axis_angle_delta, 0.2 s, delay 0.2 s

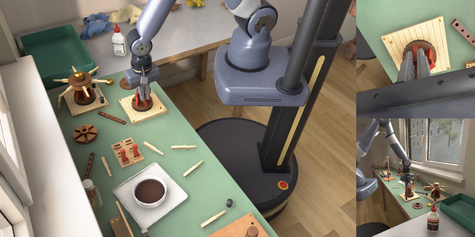R 432 127 79, 0 1 -100, 88 48 0, 8. Base. Camera 302 968 833, 1 -70 -72, -100 -2 1

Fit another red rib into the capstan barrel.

position: 0.0 0.0 -0.1; rotation: -0.07 0.31 0.95 0.1; gripper: 2.3
base: 0.0 0.0 0.0
